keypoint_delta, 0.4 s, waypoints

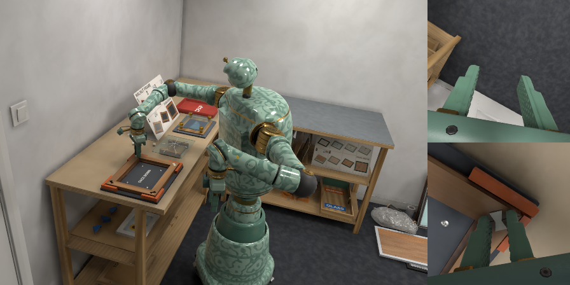R -305 933 1614, 1 100 1, -50 0 87, 19. L 70 769 1022, -1 100 -1, 12 0 -99, 46. Base. Camera 978, 4 46 89, 100 -9 0

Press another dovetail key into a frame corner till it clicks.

R501489500490501516509501484 L500500500 B500500500
